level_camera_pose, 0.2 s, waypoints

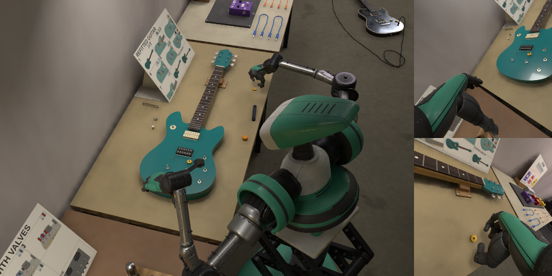R 210 1365 1619, 1 100 1, -54 0 84, 17, tips 17 24 107, 17 70 108, 6 44 74, -10 40 66, -21 39 59. L -171 1142 796, 0 100 0, 70 0 -72, 96, tips 15 12 123, 21 -106 124, 4 -106 125, -13 -107 122, -28 -104 102. Base. Camera 1400, -2 74 68, 100 3 0
R553841655501600501446500584017t500500500i500500500m500500500r500500500l500500500 L457785449500600500570500428096t500500500i500500500m500500500r500500500l500500500 B500500500

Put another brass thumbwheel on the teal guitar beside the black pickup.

R551845654501600501446500584017t500500501m500500499
